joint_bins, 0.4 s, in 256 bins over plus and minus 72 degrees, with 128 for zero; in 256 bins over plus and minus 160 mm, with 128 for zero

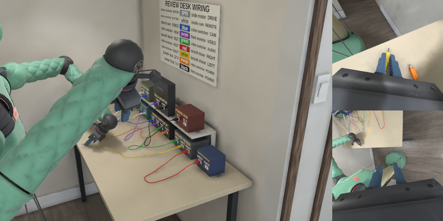R joints 113 100 -77 117 -48 104 -156, 437 -566 546, 8 52 -85, 16 -85 -50, 30. L joints 85 49 -119 118 -85 100 -146, 482 299 18, -56 43 -70, 61 79 0, 11. Torso joints 712. Base. Camera 199 -1352 890, 40 83 -39, 90 -44 -1

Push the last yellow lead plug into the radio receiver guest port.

128 128 128 128 128 128 128 69 132 131 136 130 140 127 140 12 128 128 128 128
